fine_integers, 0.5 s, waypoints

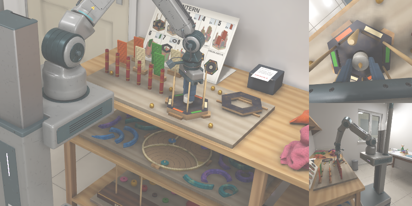R 470 -250 77, 0 0 -100, 50 87 0, 36. Base. Camera -1044 -1118 1027, 72 49 -50, 58 -81 5
47026,-24965,7721,8124,30338,33,3649,0,0,0

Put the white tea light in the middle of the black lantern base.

47026,-24965,7121,7952,30402,-7,3063,22,0,1
